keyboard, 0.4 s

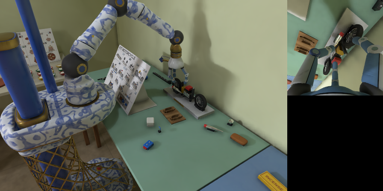R 173 540 994, 5 100 3, 88 -6 48, 67, tips 0 -9 147, 50 29 146, -50 29 146. Base. Camera 674, -2 54 84, 100 3 0

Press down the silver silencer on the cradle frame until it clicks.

> d10 r6 w8 l1 x15 thumb 0 3 0 index -6 -3 0 middle 6 -3 0
